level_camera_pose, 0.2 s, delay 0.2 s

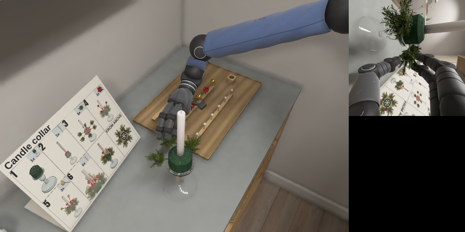R -25 741 599, -36 35 -86, -27 -93 -26, 30, tips 0 -27 176, 15 28 178, -15 22 178. Base. Camera 898, 0 73 68, 100 0 0
R494685400464535414473407474030t500500500i500500500m500500500 B500500500

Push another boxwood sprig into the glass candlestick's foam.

R495685397463535414473407474015t500504499i500497499m500497499
